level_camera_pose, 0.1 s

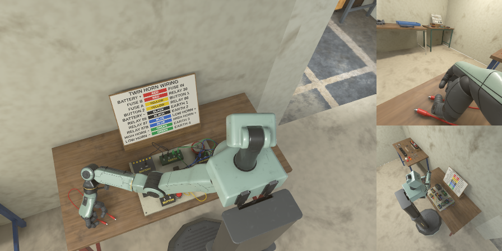R -391 1540 457, 39 88 -26, -55 0 -83, 9, tips 22 36 128, 23 77 131, 7 52 89, -14 49 80. Base. Camera 1574, 2 83 56, 100 -3 0
R402885364539588474445500417009t500500500i500500500m500500500r500500500 B500500500

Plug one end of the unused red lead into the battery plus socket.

R401886365539588474445500417009i499499501
